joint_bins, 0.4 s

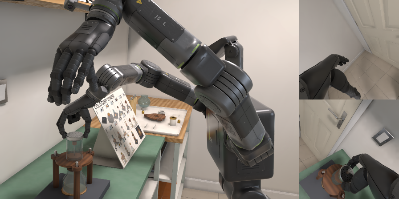R joints 122 2 -97 70 80 -75 65, 597 80 231, 2 0 -100, 100 9 2, 51, tips 15 12 124, 23 79 125, 6 77 125, -10 43 56, -22 42 50. L joints 150 40 -110 51 74 -109 54, 519 482 467, 0 0 -100, -47 -88 0, 96, tips 15 12 123, 21 -106 124, 4 -106 125, -13 -107 122, -28 -104 102. Torso joints 201. Base. Camera 410 1068 597, -6 -97 -23, -100 4 6

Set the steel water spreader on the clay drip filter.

127 128 127 129 127 129 130 95 128 128 128 128 128 128 128 128 128 128 128 128 128 128 128 128 128 128 128 128 128 128 255 128 128 128 128 128 128 128 128 128 128 128 128 128 128 128 128 128 128 128
